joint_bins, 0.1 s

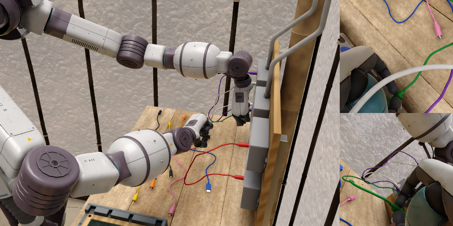R joints 66 42 -87 93 30 0 17, 730 5 124, 52 38 -76, 25 79 56, 0, tips 24 43 133, 27 70 135, 9 56 78. L joints 67 12 -44 48 44 -80 -94, 903 167 117, 45 46 -77, 21 78 59, 1, tips 25 -43 133, 28 -72 136, 9 -56 79. Torso joints 569. Base. Camera 603 -1046 872, -1 85 -52, 100 2 0

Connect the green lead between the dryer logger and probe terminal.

128 128 128 128 128 128 128 0 128 128 128 128 128 128 128 128 128 126 130 128 133 128 127 130 12 128 131 128 127 126 128 128 128 128 128 128 128 128
